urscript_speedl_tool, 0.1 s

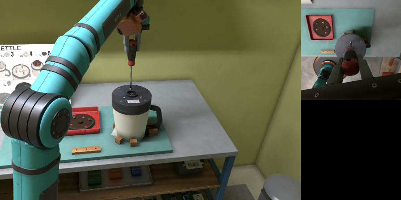R -40 421 993, 0 100 0, 91 0 42, 31. Base. Camera 811, 4 54 84, 100 -7 0

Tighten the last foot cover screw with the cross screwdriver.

speedl(in_tool([-0.002, 0.002, -0.026, -0.01, -0.02, -0.95]), a=5)
rq_move(205)
set_base([0.000, 0.000, 0.00])
